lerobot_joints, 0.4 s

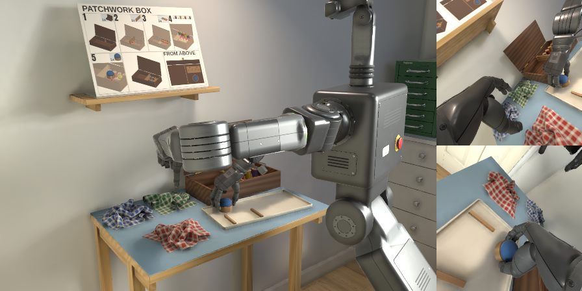R joints 70 21 -96 97 46 -46 21, 441 58 28, 16 -7 -99, 40 91 0, 47, tips 15 15 124, 24 77 125, 6 77 125, -10 40 61, -21 40 55. L joints 107 80 -117 113 108 -23 -24, 463 278 201, 25 -23 -94, -69 64 -34, 73, tips 15 -2 125, 24 -90 126, 6 -91 125, -10 -40 66, -21 -39 60. Torso joints 320. Base. Camera -393 1082 604, 62 -74 -26, -77 -64 -2
{"right_j1.pos": 70.5, "right_j2.pos": 20.7, "right_j3.pos": -96.4, "right_j4.pos": 96.9, "right_j5.pos": 46.5, "right_j6.pos": -45.9, "right_j7.pos": 20.7, "right_grip.pos": 49, "right_thumb_x.pos": 15.1, "right_thumb_y.pos": 15.1, "right_thumb_z.pos": 124.2, "right_index_x.pos": 24.0, "right_index_y.pos": 76.6, "right_index_z.pos": 125.2, "right_middle_x.pos": 6.5, "right_middle_y.pos": 77.4, "right_middle_z.pos": 125.0, "right_ring_x.pos": -9.5, "right_ring_y.pos": 40.0, "right_ring_z.pos": 60.9, "right_little_x.pos": -20.6, "right_little_y.pos": 39.8, "right_little_z.pos": 54.6, "left_j1.pos": 106.8, "left_j2.pos": 79.9, "left_j3.pos": -116.7, "left_j4.pos": 113.3, "left_j5.pos": 108.2, "left_j6.pos": -23.4, "left_j7.pos": -24.1, "left_grip.pos": 76, "left_thumb_x.pos": 15.4, "left_thumb_y.pos": -2.4, "left_thumb_z.pos": 124.5, "left_index_x.pos": 23.8, "left_index_y.pos": -90.4, "left_index_z.pos": 125.7, "left_middle_x.pos": 6.4, "left_middle_y.pos": -90.9, "left_middle_z.pos": 125.3, "left_ring_x.pos": -9.8, "left_ring_y.pos": -40.0, "left_ring_z.pos": 66.0, "left_little_x.pos": -21.1, "left_little_y.pos": -38.7, "left_little_z.pos": 59.8, "t1.pos": 320.1, "forward.pos": 0.0, "left.pos": 0.0, "turn_left.pos": 0.0}

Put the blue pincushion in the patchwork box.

{"right_j1.pos": 70.8, "right_j2.pos": 20.7, "right_j3.pos": -96.2, "right_j4.pos": 97.3, "right_j5.pos": 46.8, "right_j6.pos": -46.3, "right_j7.pos": 20.8, "right_grip.pos": 33, "right_thumb_x.pos": 16.0, "right_thumb_y.pos": 27.3, "right_thumb_z.pos": 122.4, "right_index_x.pos": 23.4, "right_index_y.pos": 70.6, "right_index_z.pos": 124.3, "right_middle_x.pos": 6.4, "right_middle_y.pos": 71.2, "right_middle_z.pos": 123.5, "right_ring_x.pos": -10.0, "right_ring_y.pos": 40.4, "right_ring_z.pos": 57.6, "right_little_x.pos": -20.6, "right_little_y.pos": 39.7, "right_little_z.pos": 52.8, "left_j1.pos": 106.8, "left_j2.pos": 79.9, "left_j3.pos": -116.7, "left_j4.pos": 113.3, "left_j5.pos": 108.2, "left_j6.pos": -23.4, "left_j7.pos": -24.1, "left_grip.pos": 76, "left_thumb_x.pos": 15.5, "left_thumb_y.pos": -2.5, "left_thumb_z.pos": 124.4, "left_index_x.pos": 23.7, "left_index_y.pos": -90.6, "left_index_z.pos": 125.7, "left_middle_x.pos": 6.4, "left_middle_y.pos": -91.3, "left_middle_z.pos": 125.3, "left_ring_x.pos": -9.8, "left_ring_y.pos": -39.9, "left_ring_z.pos": 66.0, "left_little_x.pos": -20.8, "left_little_y.pos": -38.7, "left_little_z.pos": 59.8, "t1.pos": 320.1, "forward.pos": 0.1, "left.pos": 0.0, "turn_left.pos": 0.0}
